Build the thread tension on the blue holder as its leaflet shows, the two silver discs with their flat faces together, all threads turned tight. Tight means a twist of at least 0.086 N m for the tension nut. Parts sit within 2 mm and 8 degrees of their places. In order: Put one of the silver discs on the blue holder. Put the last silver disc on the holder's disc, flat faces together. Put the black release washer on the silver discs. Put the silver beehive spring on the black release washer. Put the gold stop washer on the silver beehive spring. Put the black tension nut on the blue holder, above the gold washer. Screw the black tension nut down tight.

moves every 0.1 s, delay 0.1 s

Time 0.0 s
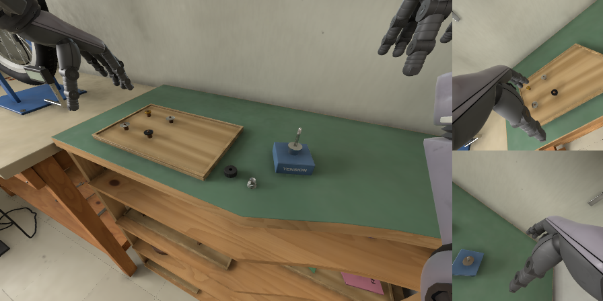C539 R560516319500600500543500590096t515488623i526605624m505606625r484606622l460602603e540532250 L437537341500600500457500410096t515512623i526395624m505394625r484394622l460398603e389511252 E525539

hold
B495499494
B484498481
B468497462
B455497447
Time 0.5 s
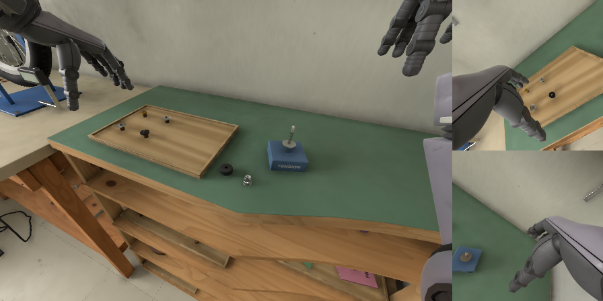C538 R564513314500600500546500589096t515488623i526605624m505606625r484606622l460602603e542530244 L442535339500600500454500411096t515512623i526395624m505394625r484394622l460398603e391509251 E525539

B449497439
B449497439
B454497445
B465497459
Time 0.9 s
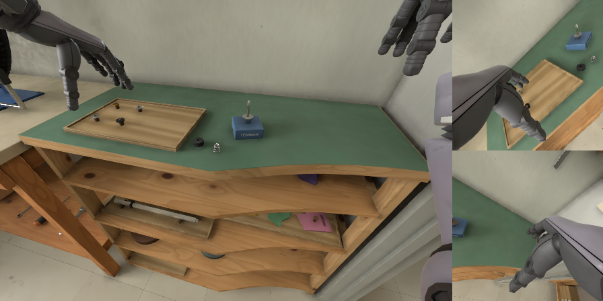C538 R564515316500600500546500589096t515488623i526605624m505606625r484606622l460602603e542531248 L442537342500600500454500411096t515512623i526395624m505394625r484394622l460398603e391510255 E525539

B481498477
hold
hold
hold
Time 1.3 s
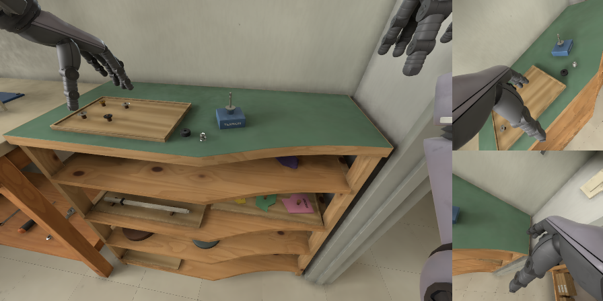C539 R557512322500600500543500590096t515488623i526605624m505606625r484606622l460602603e537528253 L434534344500600500457500410096t515512623i526395624m505394625r484394622l460398603e386507254 E525539

hold
hold
hold
hold
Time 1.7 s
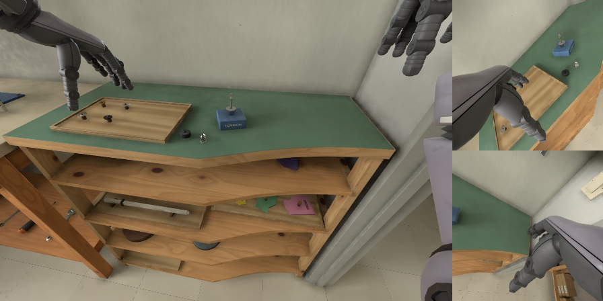C538 R563513322500600500543500590096t515488623i526605624m505606625r484606622l460602603e543529253 L441535344500600500457500410096t515512623i526395624m505394625r484394622l460398603e392508255 E525539

hold
R500499500 L500499500
R500496500e500495500 L500496500e500495500
R500491500e500492501 L500492500e500491500
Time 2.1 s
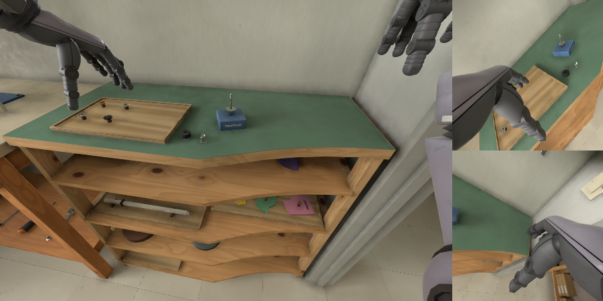C538 R563513322500600500543500590096t515488623i526605624m505606625r484606622l460602603e543528253 L441534344500600500457500410096t515512623i526395624m505394625r484394622l460398603e392508255 E525539

R500488500e500489501 L500488500e499488500
R500486500e500486501 L500485500e500485500
R500483500e500483501 L500482500e500482500
R500479500e500478499 L500479500e500479500
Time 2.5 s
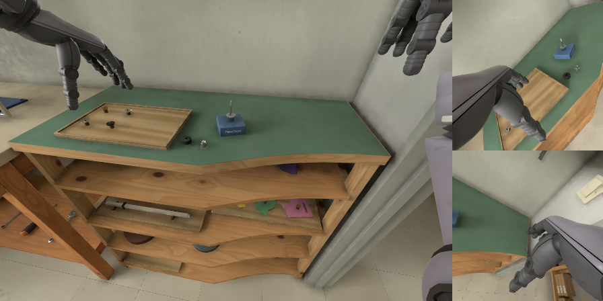C538 R560510319500600500543500590096t515488623i526605624m505606625r484606622l460602603e540526250 L437532340500600500457500410096t515512623i526395624m505394625r484394622l460398603e389505251 E525539

R500476500e499474496 L500477500e501479500
R500473500e498467492 L500473500e503477500
R500476500e499473496 L500477500e501478500
R500479500e500479500 L500480500e500479500
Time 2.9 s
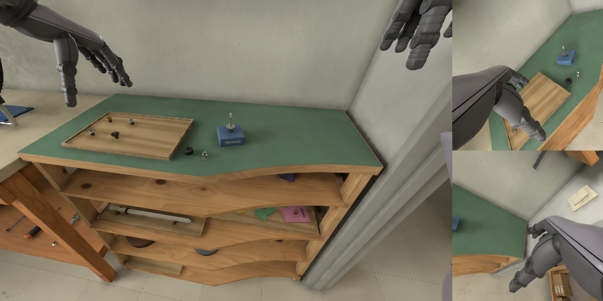C539 R559510320500600500543500590096t515488623i526605624m505606625r484606622l460602603e539524249 L437532342500600500457500410096t515512623i526395624m505394625r484394622l460398603e389506253 E525539

R500480501e501481502 L500480500e499479500
R500478500e500478500 L500478500e500478500
R500479500e500478499 L500479500e500479500
R500480500e500480500 L500480500e500480500
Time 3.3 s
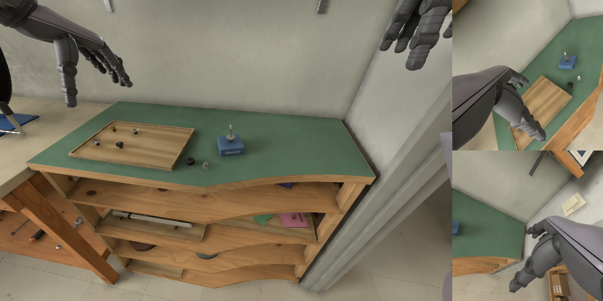C539 R558511322500600500543500590096t515488623i526605624m505606625r484606622l460602603e538525250 L436533343500600500457500410096t515512623i526395624m505394625r484394622l460398603e388507254 E525539

R500479500e500479500 L500479500e500479500
R500480500e500481501 L500480500e500480500
R500480500e500481501 L500481500e499480500
R500479500e500479500 L500479500e500479500
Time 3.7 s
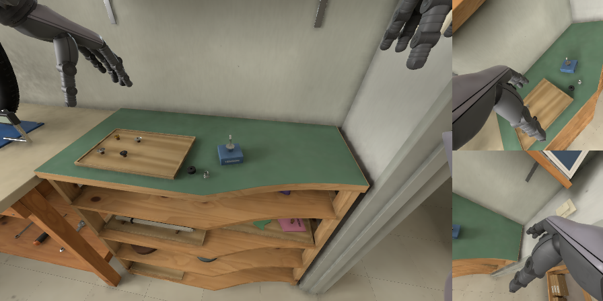C538 R559509320500600500544500590096t515488623i526605624m505606625r484606622l460602603e538524249 L437531342500600500456500410096t515512623i526395624m505394625r484394622l460398603e389505254 E525539

R500479500e500479500 L500479500e500479500
R500479500e500480501 L500479500e500479500
R500479500e500478499 L500479500e500479500
R500478500e500477498 L500478500e500479500
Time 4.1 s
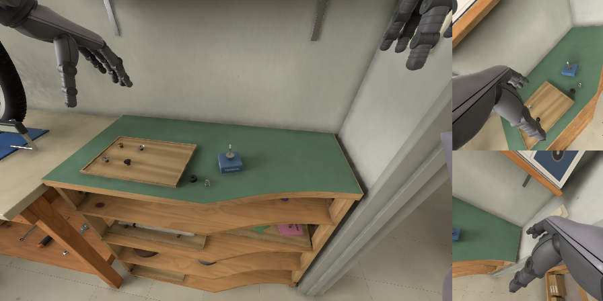C540 R558511322500600500541500591096t515488623i526605624m505606625r484606622l460602603e540526251 L436533342500600500459500409096t515512623i526395624m505394625r484394622l460398603e390508252 E525539

R500479500e500479500 L500480500e500479500
R500481500e501481502 L500480500e500479500
R500480500e500481501 L500480500e500480500
R500480500e500480500 L500480500e500480500
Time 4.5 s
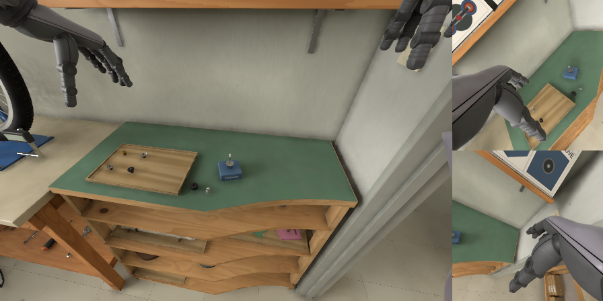C539 R560509318500600500543500590096t515488623i526605624m505606625r484606622l460602603e541524247 L438531339500600500458500409096t515512623i526395624m505394625r484394622l460398603e391506250 E525539

R500480500e500480500 L500481500e500480500
R500480500e500480501 L500480500e500480500
R500480500e500481501 L500480500e500480500
R500480500e500481501 L500480500e500479500
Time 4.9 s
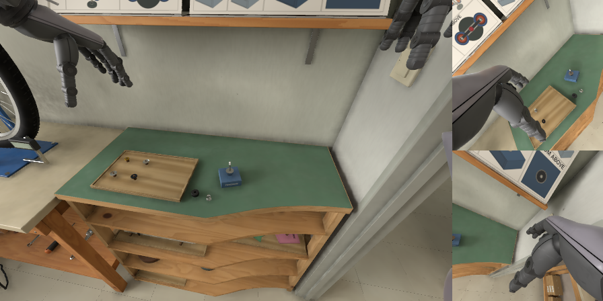C539 R561510318500600500544500590096t515488623i526605624m505606625r484606622l460602603e540525247 L439532341500600500456500410096t515512623i526395624m505394625r484394622l460398603e390507252 E525539

R500479500e500478499 L500479500e500479500
R500479500e500478500 L500479500e500479500
R500479500e500479500 L500479500e500479500
R500479500e500479500 L500479500e500479500
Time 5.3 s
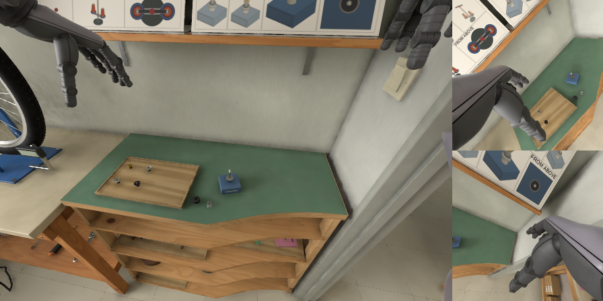C539 R563510321500600500543500590096t515488623i526605624m505606625r484606622l460602603e543525249 L441532342500600500457500410096t515512623i526395624m505394625r484394622l460398603e394506253 E525539

R500478500e500478499 L500478500e500478500
R500479501e500479500 L500479500e500479500
R500479500e500480501 L500480500e500479500
R500479500e500479500 L500479500e500479500
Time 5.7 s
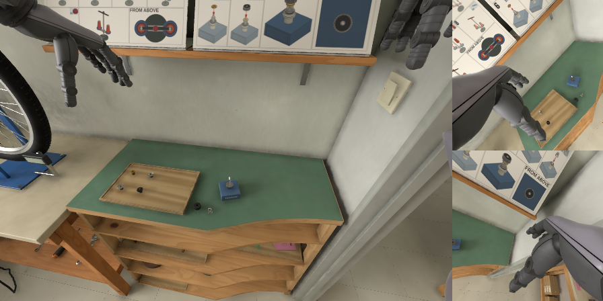C539 R559509318500600500543500590096t515488623i526605624m505606625r484606622l460602603e539524247 L437531340500600500457500410096t515512623i526395624m505394625r484394622l460398603e389506251 E525539

R500479500e500478500 L500478500e500479500
R500479500e500479500 L500479500e500479500
R500480500e500480501 L500480500e500480500
R500480500e500480501 L500480500e500480500
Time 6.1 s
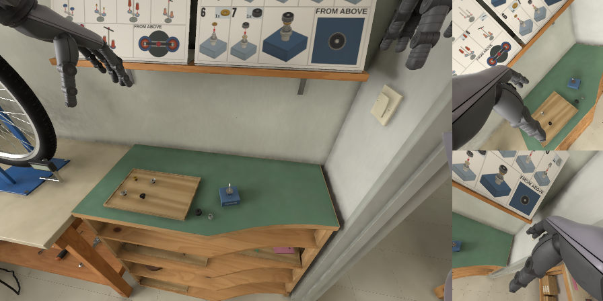C537 R563507318500600500544500590096t515488623i526605624m505606625r484606622l460602603e543522247 L441529340500600500456500410096t515512623i526395624m505394625r484394622l460398603e393503251 E525539

R500480500e500481501 L500480500e500480500
R500481500e501482502 L500481500e499480500
R500482500e501485504 L500482500e498480500
R500485500e502490507 L500485500e497481501
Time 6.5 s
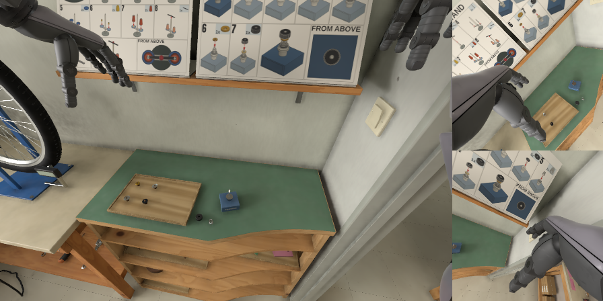C538 R559510320500600500543500590096t515488623i526605624m505606625r484606622l460602603e539526250 L437532342500600500457500410096t515512623i526395624m505394625r484394622l460398603e389506253 E525539

R500490500e501493505 L500489500e498486501
R500492500e500493501 L500492500e499491500
R500496500e500495499 L500496500e500496500
hold
